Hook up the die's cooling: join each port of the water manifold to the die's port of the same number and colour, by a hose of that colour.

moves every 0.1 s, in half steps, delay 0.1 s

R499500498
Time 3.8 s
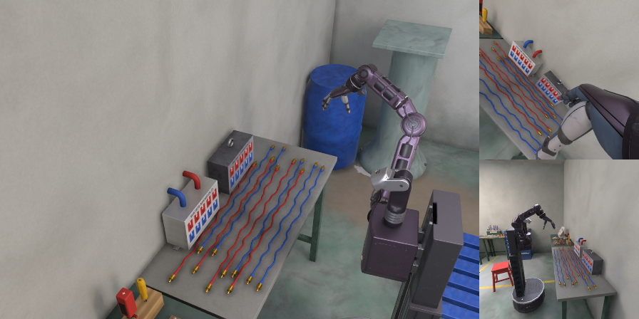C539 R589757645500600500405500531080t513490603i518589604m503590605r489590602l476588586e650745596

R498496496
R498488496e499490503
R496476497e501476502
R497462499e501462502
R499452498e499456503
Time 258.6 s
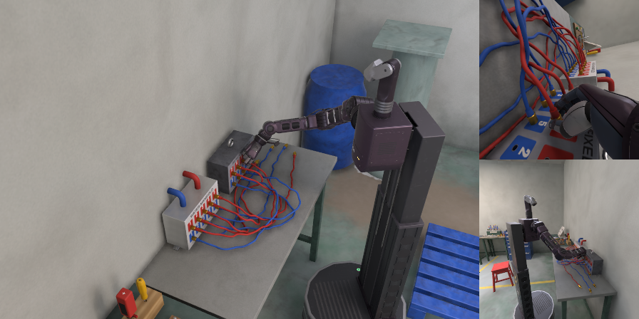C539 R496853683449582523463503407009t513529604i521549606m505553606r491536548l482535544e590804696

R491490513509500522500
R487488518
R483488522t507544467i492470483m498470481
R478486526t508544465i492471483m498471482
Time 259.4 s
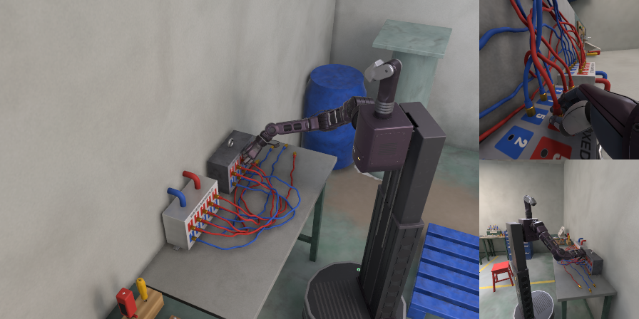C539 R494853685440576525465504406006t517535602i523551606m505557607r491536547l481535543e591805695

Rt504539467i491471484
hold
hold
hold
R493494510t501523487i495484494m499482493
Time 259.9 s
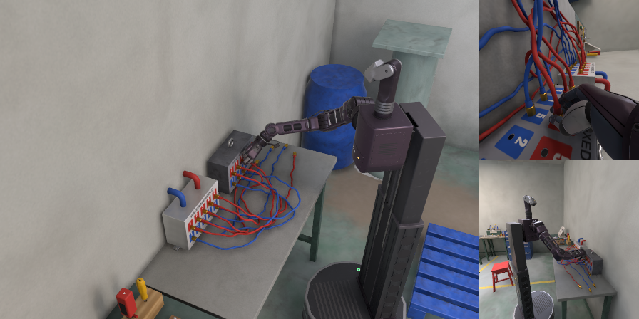C539 R494853685440576525466504406006t517535602i523551606m505557607r491536547l481535543e591806695

R500498500t500499500i500499500m500499500
R503498497t500498500i500502500m500502500
R504496498t500497500i499504500m500503500
R519484503500504500500t499489501i498510499m500508499r500500501l500500501
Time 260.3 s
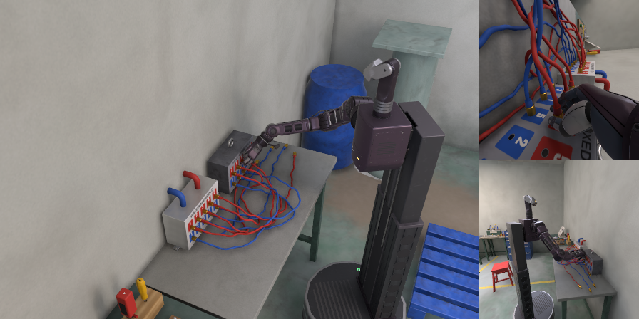C539 R495853685439575527464504407012t517533603i524554606m505560607r491536547l481535543e593806696

R536472506499508501500t497485501i499511498m500509498r500497503l501499504
R543470515494518500500t497487502i496509498r500498505l501499503
R539480522490530499500t497493501i495501498m500501499r500499503l501499505
R534490531487538496500i495496499m500494500r500500502
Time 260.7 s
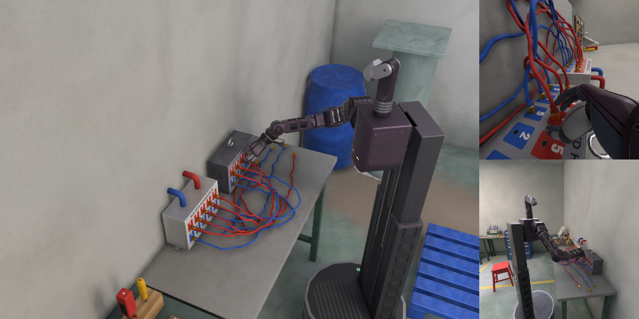C539 R501849687441575530456502410039t514518604i521570605m505569605r492534551l482534546e599804699

R534498537487540496500t499499500i497493499r500500502l500499503
R534500542487540496500i500495501
R534502545489540498500i502497501r500500502
R533506550489540498500i502498501m500499500r500500502
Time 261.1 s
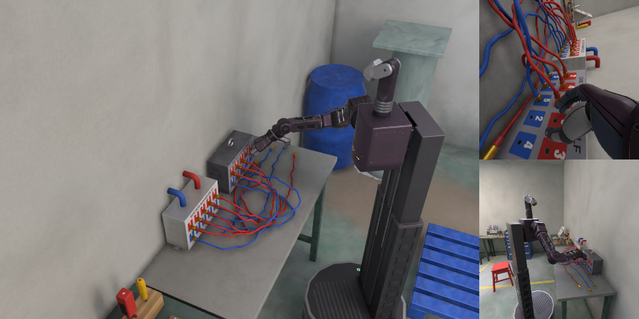C539 R508848696452579538434496425034t513517604i518564605m505563605r492534553l482533549e607805699

R533508555489542498500
R534512558489542498500r500500502
R534514561489540498500r500500501e523526475
R531516561489540498500
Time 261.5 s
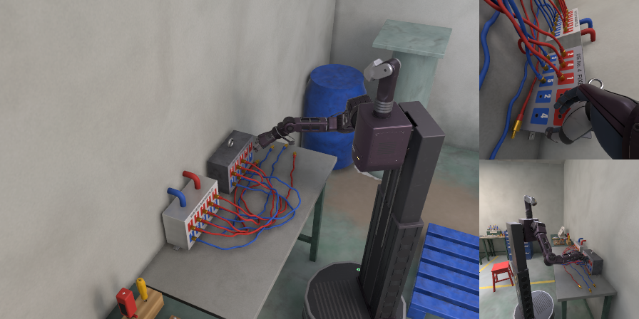C539 R515850707464583542416491447033t513517604i520562605m505563605r492534555l482533550e614809696

R531516561489540498500
R528518561489540498500
R530520562487540496500
R527522560487540496500
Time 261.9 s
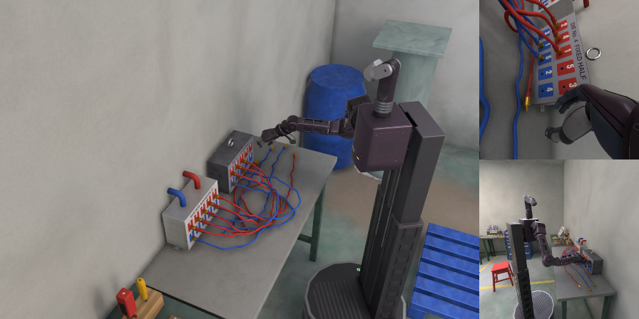C539 R521854719477588543405489472033t513517604i520562605m505562605r492534555l482533550e616813691

R525522558489540498500
R524526554489540498500
R521526551489542498500
R518526546489542498500
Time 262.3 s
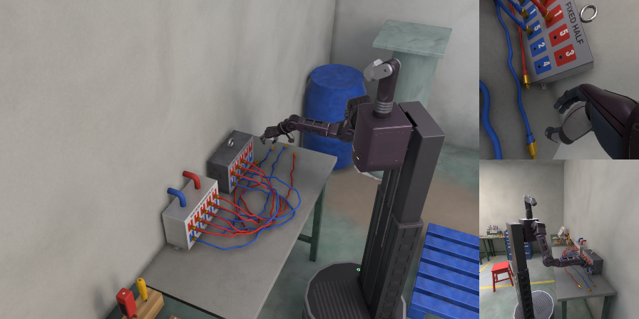C539 R527859731490592539401489499033t513517604i520562605m505562605r492534555l482533550e615816688

R516526542489540498500
R514526535489540498500
R511526529489538498500
R505524521491532498500
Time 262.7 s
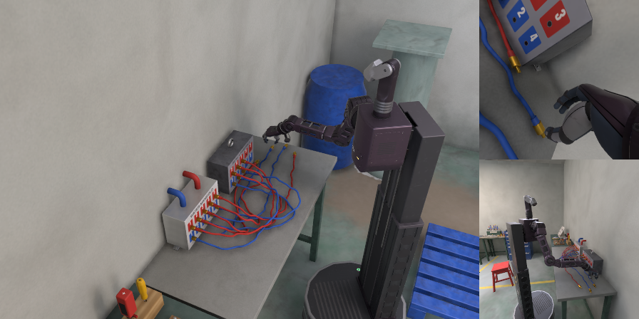C539 R530865739501595532404492528033t513517604i520562605m505562605r492534555l482533550e609819685

R503520514494522497500
R502512507497512500500
hold
hold
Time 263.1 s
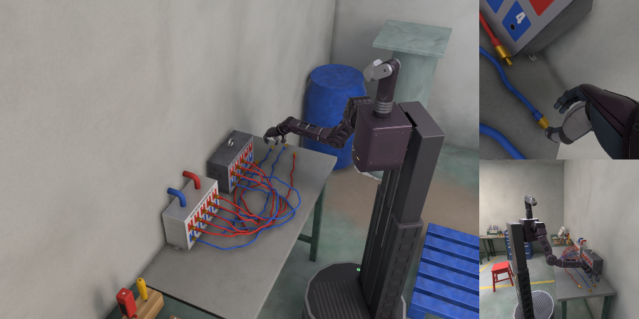C539 R531868742506596528409494541033t513517604i520562605m505562605r492534555l482533550e604820682

hold
R497510489504502498500
R492524482506506497500
R492534485
R497534494503504500500
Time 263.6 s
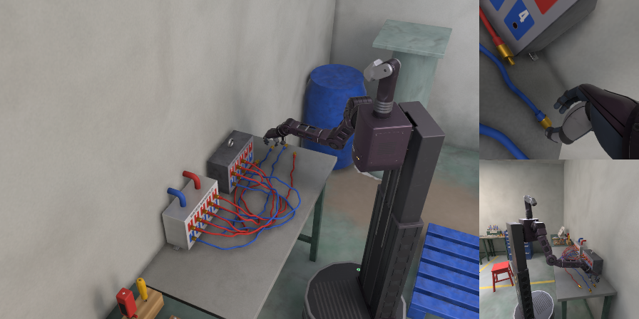C539 R530870740507595529409494542033t513517604i520562605m505562605r492534555l482533550e602821680

R501530501
R502520504
R500510503
hold
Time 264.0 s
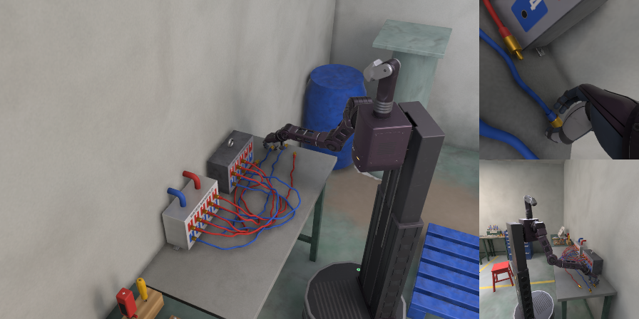C539 R530876740508595530410493544033t513517604i520562605m505562605r492534555l482533550e600821679

hold
hold
R501500499t500504500i500496500m500495500
R503500500
Rt500505500i500496500m500495500
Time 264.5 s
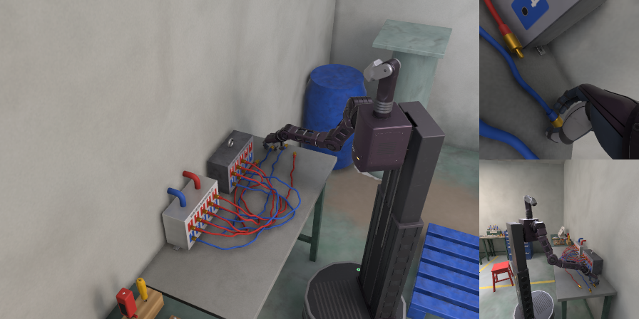C539 R530877741508595530410493543032t513517604i520561605m505561605r492534555l482533550e600821679

Rt500504500i500496500m500495500
Rt500504500i500496500m500495500
Rt500504500i500496500m500495500
Rt500505500i500496500m500495500
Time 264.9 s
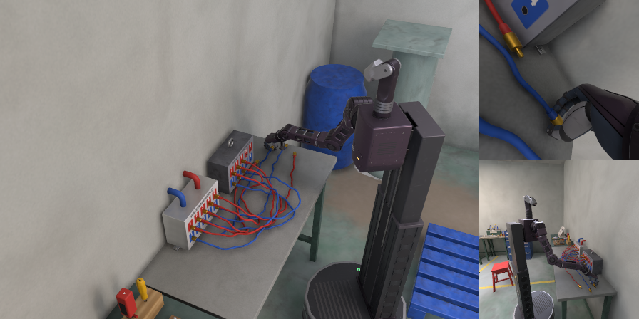C539 R530877741508595530410494543021t513521605i520556605m505554605r492534555l482533550e600821679

Rt500505500i500496500m500495500
Rt500500499i500495500m500500499
Rt500500499i500495500
Rt500504499i500499500m500497499
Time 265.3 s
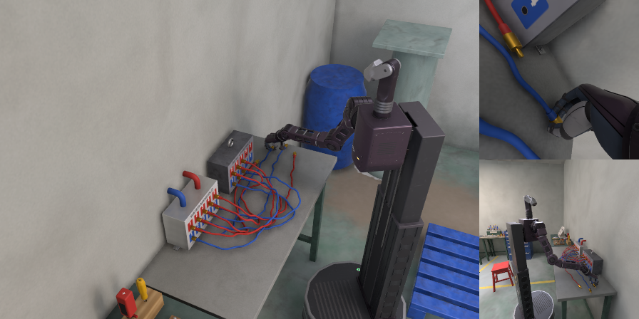C539 R530877741508595530410493543016t512523605i520551605m505552606r492534555l482533550e600821679

Rt501513497i499497498m500493498r500500499
Rt502520495i499494497m500490497r500500497l501501498
Rt502523492i498490496m500489495
Rt502521493m499488495
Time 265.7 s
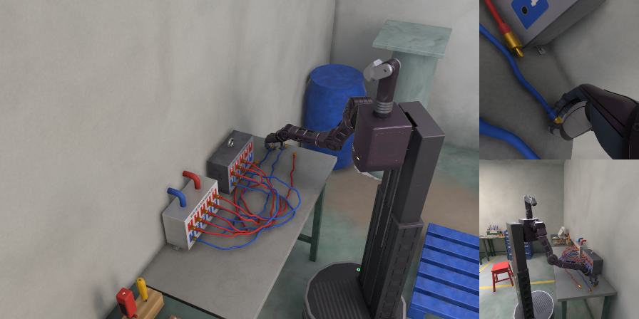C539 R530877741508595530410493543013t513525604i520551605m505551605r492534554l482533549e600821679

R507490495t502517494i498492497m499489495r500500498l500500498
R522472491501498499500t501514496i499494498m500491496r500500498
R533460487501488499500r500500498l500500498
R535460489501474499500t501516495i499493498m500491496r500500498l500501498
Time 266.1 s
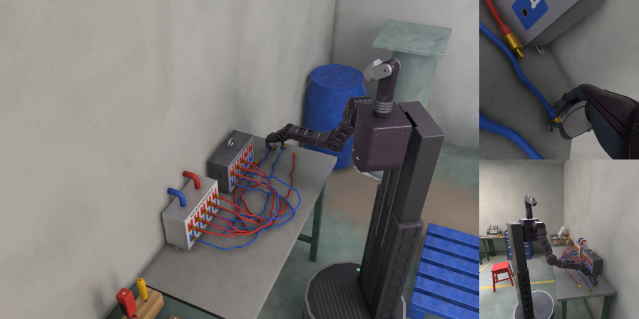C539 R532875740508595530410494543013t513525604i520550605m505551605r492534551l482533546e603822679

R526464489500464500500t501518494m499490496r500500498
R518472489499460499500t501520493i498491497m499489495r500500498l500501498e550472540
R509478484500460497500t500521492i498490496r500501498
R505482480501458499500
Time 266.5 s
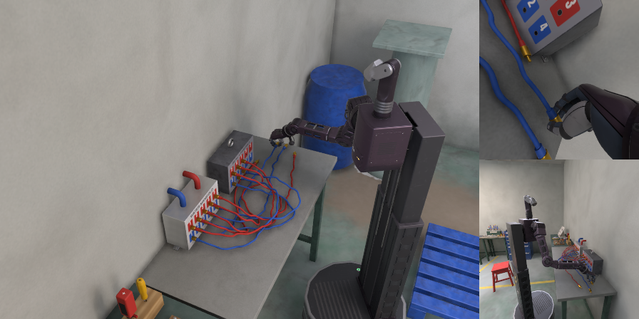C539 R537868738502595532403494524012t514526605i520551605m505550605r492534549l482534544e615819685

R500484476500458500500
R496488472500460500500
R491490465500460497500t499517494i499492497m499490495r500501499
R486494460500458497500t498514496i499493498m499491496
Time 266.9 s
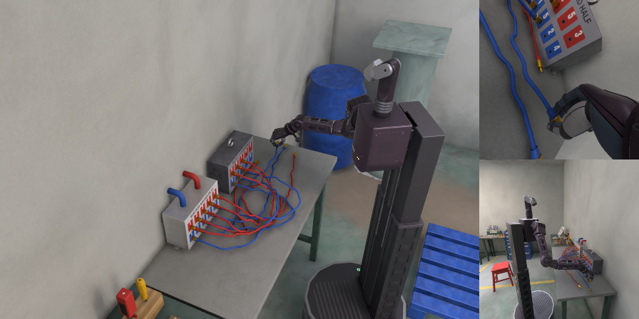C539 R537866734494595532400495496012t514526604i519551605m505551605r492534548l482535543e620813691

R482496454500458497500i499494498
R478500450500460500500t499515495m500492496r499501500
R474502443500460500500
R469504439499460499500
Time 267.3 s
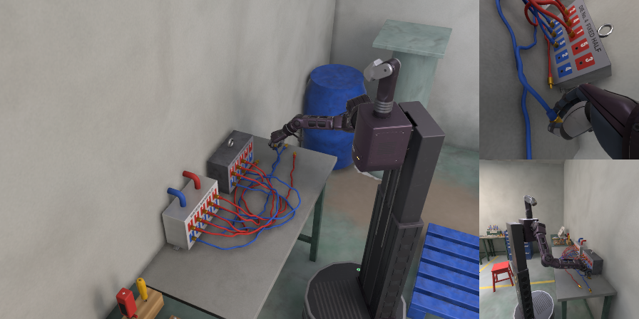C539 R534865726487594530405497469013t512525605i519550605m504551605r492536547l482535543e620808696

R468504435500460497500
R467504432500460497500
R466504431500460500500t502516495m500490496
R466504431500460500500t503517494
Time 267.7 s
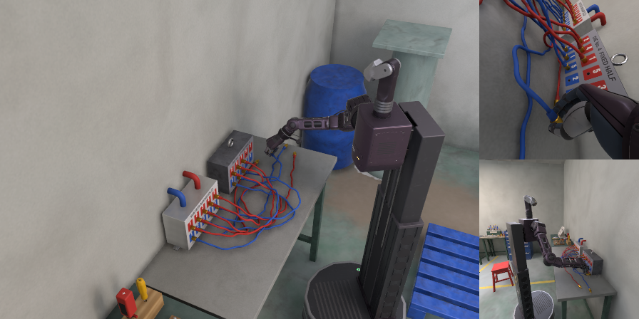C539 R528866714481595526417498445013t511525604i519550605m505551605r491536547l482535543e615808697

R466506431499460499500t503520494i499494498m500488495
R466506433500460497500t504521492i499493497m499487494
R468504438501460499500
R469502445501460499500
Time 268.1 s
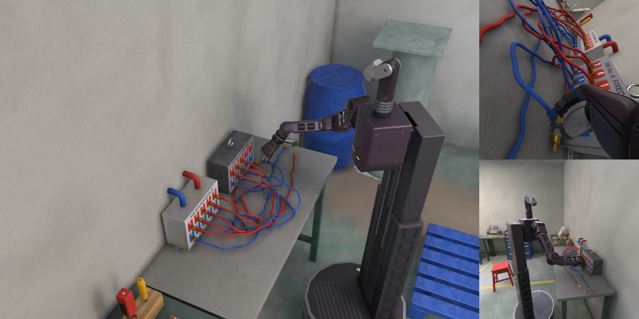C539 R521867700475595520435499424012t511525604i520550605m506551605r491536547l482535543e607809696

R467502453499462499500t503521493
R462502462499466499500
R455502478500474500500
R450500501
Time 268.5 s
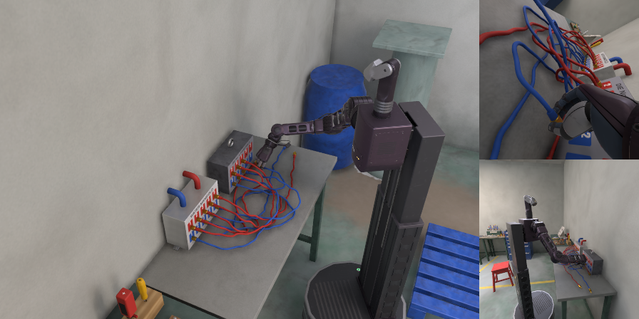C539 R514868691472595513457499410012t512525604i520550605m504551605r491536547l482535543e596809694

R459498512
hold
R496498502
hold
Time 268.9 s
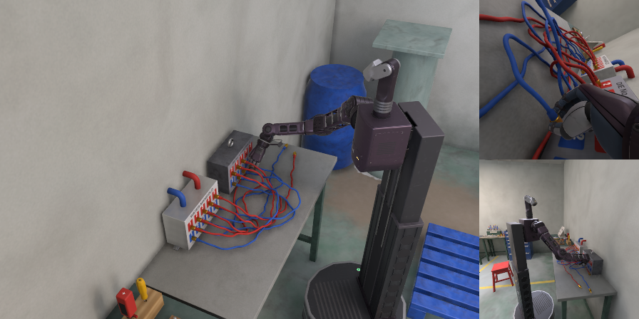C539 R506868692471595511462499407012t512525605i520550605m504551605r491536547l482535543e586808691

hold
R493496502
R485496505
R482496505
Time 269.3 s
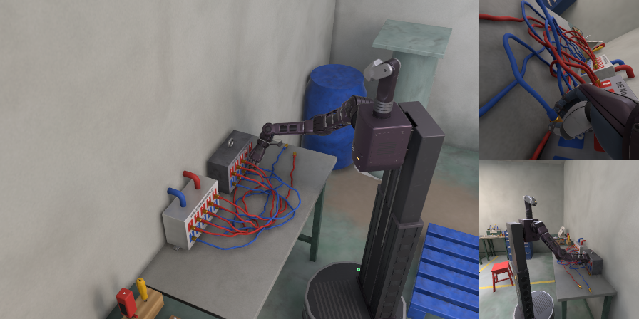C539 R506868692471595511462499407012t512525605i520550605m504551605r491536547l482535543e586808691

R485498505503502503500
R490500502506504508500
R494502500508506512500
R497500500
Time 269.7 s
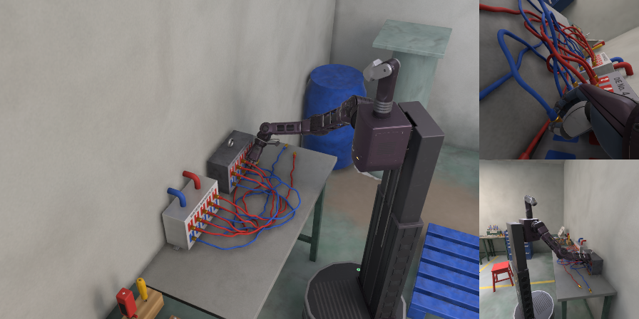C539 R503868694469594513461500408012t512526605i520550605m504551605r491536547l482535543e583807690

hold
R497498500500502503500
Ri499493498m500486493
R497498500
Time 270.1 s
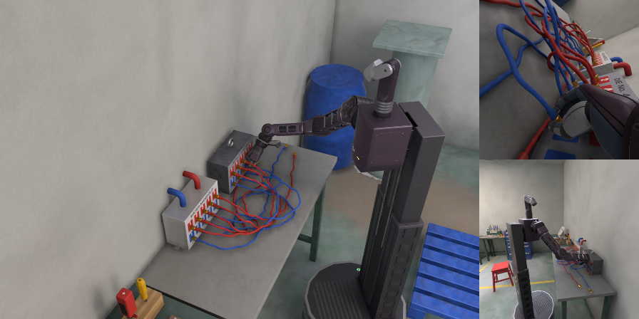C539 R503868694465593516459500409012t512526605i520550605m504551605r491536547l482535543e585809690

hold
R497500500503500506500t504533484i497486495m499480489
R496500502509500517500t507545469i496478489m498473482
R497500503514500526500t508547466i495477488m498472480
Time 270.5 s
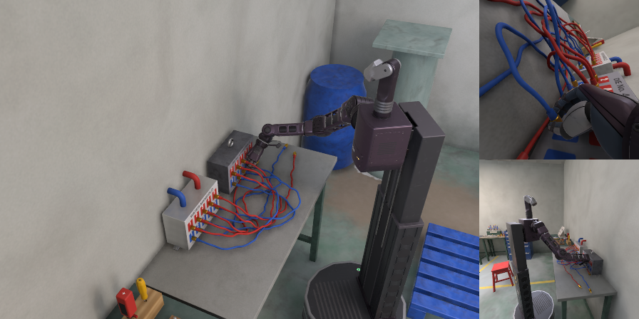C539 R503868694464592516459500409012t513526605i520550605m505551605r491536547l482535543e585809690

R495498506514500532500i496475487m498471480
R493496507516500533500
R492496509516502533500m498471479
R491494513514502526500
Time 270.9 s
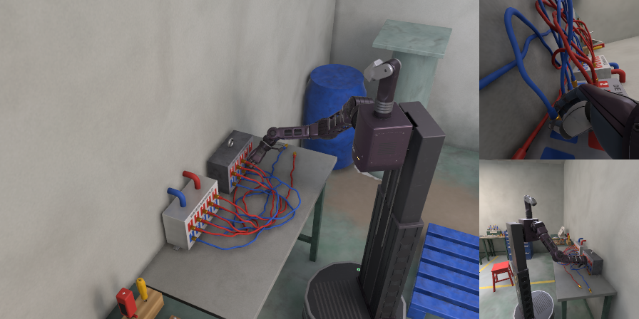C539 R502869694449583523460501408010t514528604i520550605m506551606r491536547l482535543e592812689

R488494516508502515500
R484494520
R480492525t508545465i495474486m498473483
R476492529
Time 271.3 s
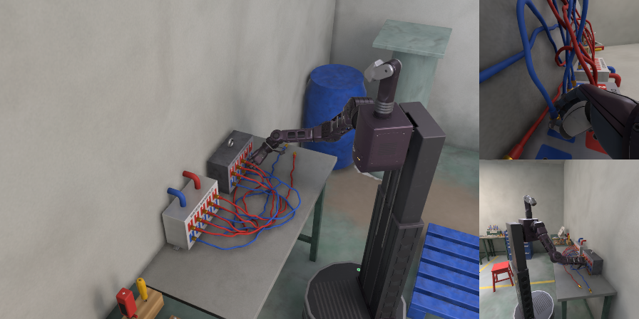C539 R502869694440576527461501408010t514528604i521551605m505552605r491536547l482535543e595814687

R472494534
R470494532
hold
Rt504541468i494469484m497469481
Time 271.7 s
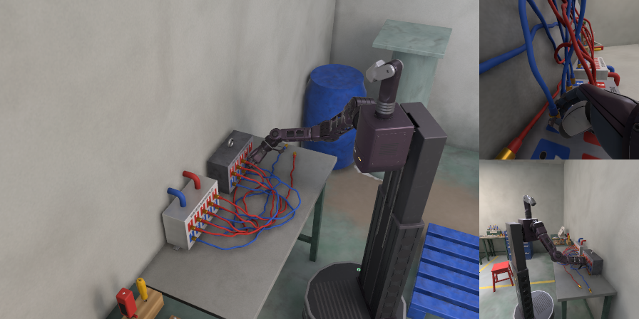C539 R500868696440575526461501408010t517532602i521555606m506555606r491536547l482535543e592814687

hold
hold
R492500509501504501500t501525488i497483494m498483493
R500498500500500500500t501500500i500500501m500499500
R501498499t500498500i500502500m501502500
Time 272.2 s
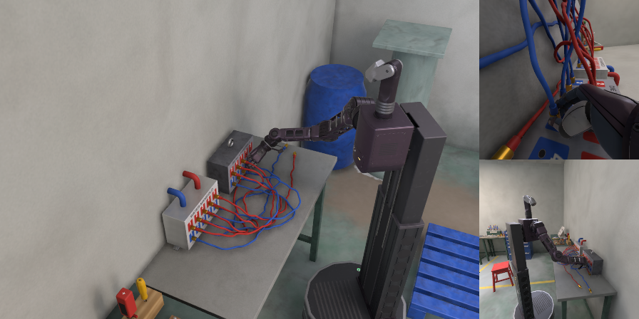C539 R500868696439575526461501408011t517531603i521555606m506555606r491536547l482535543e592814687

Rt500497500i499504500m501504500
Rt499491500i499506498m500506499r500500501l500500501
R501498496t497491501i498504498m499505499r500499504l500499503
R504500493499502499500t497493501i499500499m499502499r500499503
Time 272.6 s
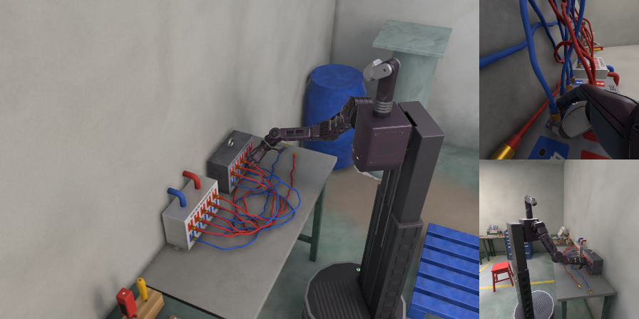C539 R500868697439575526461501408020t517527603i521560606m507559606r491536548l482535543e594814688

R509502490499504499500t497497501m499498500r500499505l501498503
R514502488497504497500i500498500l501499503
R515500487497504497500m500498500r500499504l501499502
Rt499500500i500499500
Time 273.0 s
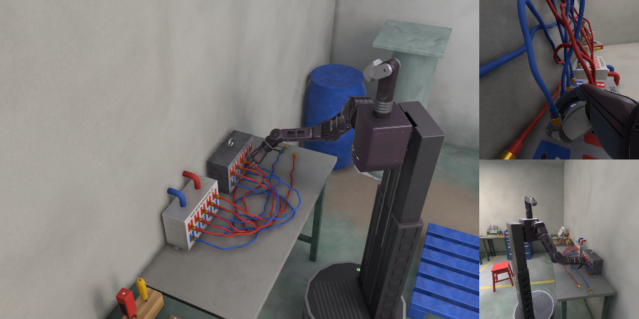C539 R501868695441576526460500408028t514520604i520560605m505560606r491534553l482533548e596814688

Rl500500501
R500500497
Rl500500501
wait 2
R499498499
R496498502
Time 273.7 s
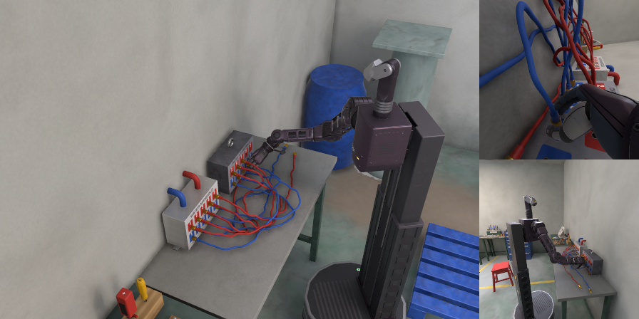C539 R503868694442577526459500409027t513520604i520559605m506559605r491534555l482532550e597814688

hold
hold
hold
Rt500504500i500495500m500495500
hold
